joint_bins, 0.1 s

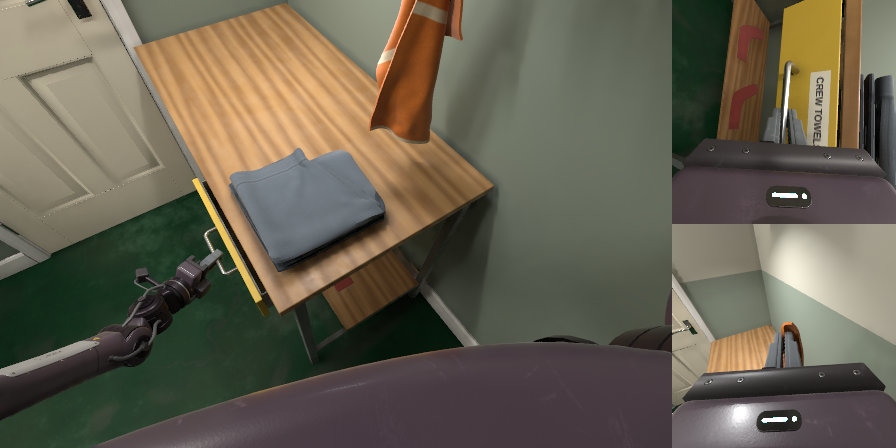R joints 101 63 -63 100 -58 -34 112, 672 -320 1403, 97 -6 -22, -6 -100 0, 3. L joints 41 40 -106 61 32 10 146, 565 181 725, 73 -55 -41, 15 -46 87, 10. Torso joints 778. Base. Head -14 57. Camera 125 -18 1475, 52 -13 -84, -25 -97 0

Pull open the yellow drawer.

128 128 128 128 128 128 128 6 128 129 128 128 128 129 128 1 128 128 128 128 128 128
